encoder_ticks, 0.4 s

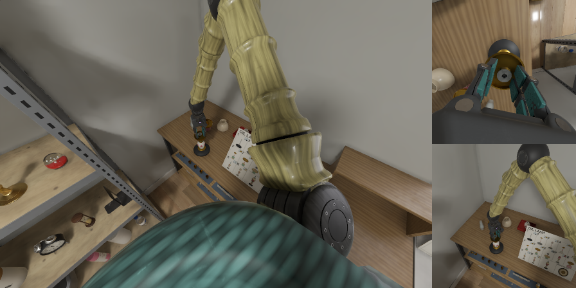R joints 126 19 -2 103 -24 -23 24, 711 -390 185, 0 0 -100, 32 95 0, 37. Torso joints 793. Base. Head -39 50. Camera 110 -49 878, 51 -40 -76, -62 -78 0
3487,2268,2022,3218,1774,1782,2322,37,793,0,0,2048,1609,2614

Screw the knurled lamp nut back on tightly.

3485,2358,2102,3217,1544,1725,1909,37,793,0,0,2048,1610,2613
